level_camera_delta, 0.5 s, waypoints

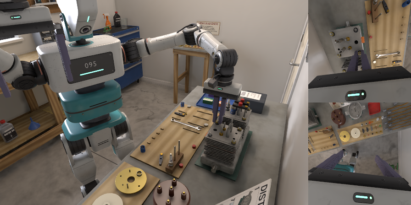R -289 192 448, 0 100 0, -84 0 -55, 128. L 239 485 677, 0 100 0, -83 0 55, 12. Base. Camera 652, -2 50 87, 100 5 0

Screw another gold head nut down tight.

R500500500 L500500500500624500488
